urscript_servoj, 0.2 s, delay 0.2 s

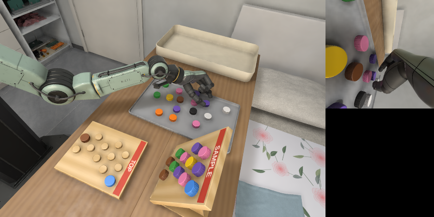R joints -38 37 64 -12 -40 -50, 764 459 35, 77 -19 -61, 26 96 3, 23, tips 20 27 149, 20 86 150, 8 52 90, -13 49 80. Torso joints 492. Base. Camera 768 -104 574, -21 61 -76, 92 39 5
servoj([-0.6638, 0.6480, 1.1228, -0.2174, -0.7017, -0.8703])
rq_move(204)
set_thumb([0.020, 0.027, 0.149])
set_index([0.020, 0.086, 0.150])
set_middle([0.008, 0.052, 0.090])
set_ring([-0.013, 0.049, 0.080])
set_torso([0.492])
set_base([0.000, 0.000, 0.0000])

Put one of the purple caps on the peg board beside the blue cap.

servoj([-0.6605, 0.6459, 1.1123, -0.2123, -0.6869, -0.8733])
rq_move(206)
set_thumb([0.020, 0.028, 0.149])
set_index([0.019, 0.086, 0.150])
set_middle([0.008, 0.052, 0.089])
set_base([0.000, 0.000, 0.0002])
